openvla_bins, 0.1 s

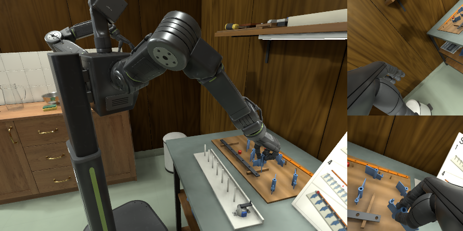R 305 139 671, 3 82 57, 99 3 -11, 6, tips 12 27 105, 19 43 106, 5 47 105, -8 34 53, -18 34 47. L -294 -386 1234, 4 93 36, -98 10 -14, 81, tips 13 10 103, 18 -89 104, 3 -90 105, -11 -90 102, -24 -88 86. Camera 1310, -4 -93 -36

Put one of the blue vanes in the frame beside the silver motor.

118 131 121 128 148 138 0 128 128 128 128 128 128 128 128 128 128 128 128 128 128 128 128 128 128 128 128 128 255 128 128 128 128 128 128 128 128 128 128 128 128 128 128 128
